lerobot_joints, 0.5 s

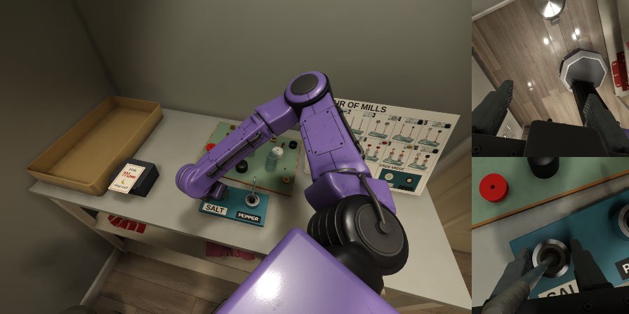R joints 104 47 49 121 -83 -100 0, 426 -273 59, 15 -45 -88, -95 -32 0, 50. L joints 170 -17 -49 100 51 -104 -17, 364 434 458, 0 0 -100, 0 -100 0, 94. Torso joints 830. Base. Head -43 50. Camera 107 -53 682, 47 -45 -76, -69 -73 0
{"right_j1.pos": 104.0, "right_j2.pos": 47.0, "right_j3.pos": 49.2, "right_j4.pos": 121.0, "right_j5.pos": -83.2, "right_j6.pos": -99.8, "right_j7.pos": 0.3, "right_grip.pos": 54, "left_j1.pos": 169.7, "left_j2.pos": -16.9, "left_j3.pos": -49.0, "left_j4.pos": 100.0, "left_j5.pos": 51.5, "left_j6.pos": -104.1, "left_j7.pos": -17.1, "left_grip.pos": 100, "t1.pos": 829.7, "forward.pos": 0.0, "left.pos": 0.0, "turn_left.pos": 0.0, "pan.pos": -43.3, "tilt.pos": 49.5}

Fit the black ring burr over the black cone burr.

{"right_j1.pos": 116.5, "right_j2.pos": 50.5, "right_j3.pos": 50.9, "right_j4.pos": 126.2, "right_j5.pos": -69.6, "right_j6.pos": -107.7, "right_j7.pos": -1.0, "right_grip.pos": 54, "left_j1.pos": 169.8, "left_j2.pos": -16.9, "left_j3.pos": -49.0, "left_j4.pos": 100.0, "left_j5.pos": 51.5, "left_j6.pos": -104.2, "left_j7.pos": -17.1, "left_grip.pos": 100, "t1.pos": 829.4, "forward.pos": -0.1, "left.pos": 0.0, "turn_left.pos": 0.0, "pan.pos": -43.3, "tilt.pos": 49.5}
